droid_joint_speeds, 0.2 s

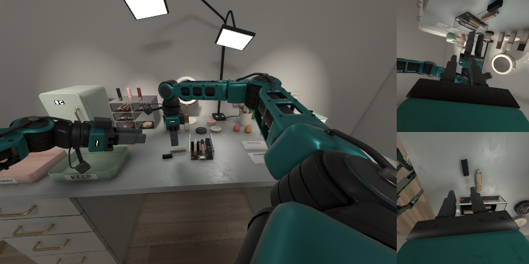R joints 109 59 -109 87 100 -87 155, 490 -361 102, 0 0 -100, 78 -63 0, 36. L joints 90 2 -91 62 -27 47 109, 476 -217 193, -22 -91 -34, 97 -23 0, 30. Torso joints 62. Camera 100 -68 403, 58 -66 -48, -75 -66 0

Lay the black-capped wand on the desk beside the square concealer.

[0.22, 0.19, 0.11, 0.19, 0.04, -0.31, 0.03, 0.36, 0.00, 0.00, 0.00, 0.00, 0.00, 0.00, 0.00, 0.68, 0.000]
